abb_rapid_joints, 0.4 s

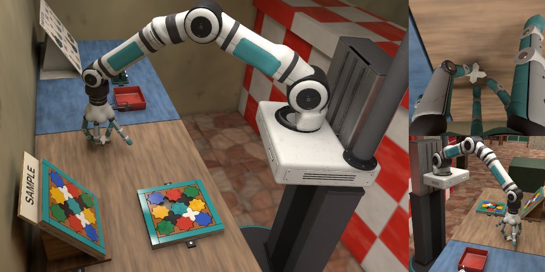R joints 14 59 70 0 51 -65, 702 -161 33, 0 0 -100, 63 77 0, 40, tips 0 -28 147, 110 -35 132, 17 23 147, -16 22 147, -112 -37 129. Torso joints 718. Base. Camera 463 877 814, -11 -80 -58, -99 6 10
MoveAbsJ [14.1,59.2,70.3,-0.2,50.5,-64.8], vmax, fine, tool0;
g_MoveTo 39.8;
Set_thumb [0.0,-27.5,146.8];
Set_index [109.5,-35.4,132.3];
Set_middle [16.8,23.0,146.5];
Set_ring [-16.2,22.5,146.5];
Set_little [-112.4,-36.9,129.4];
Set_torso [718.1];
Set_base [0.0,0.0,0.0];

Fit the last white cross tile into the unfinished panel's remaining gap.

MoveAbsJ [14.1,60.1,69.9,-0.1,49.9,-64.8], vmax, fine, tool0;
g_MoveTo 10.0;
Set_thumb [0.0,-17.5,146.8];
Set_index [112.1,-36.5,129.3];
Set_middle [11.0,15.0,146.2];
Set_ring [-10.0,13.5,146.3];
Set_little [-112.7,-36.6,129.5];
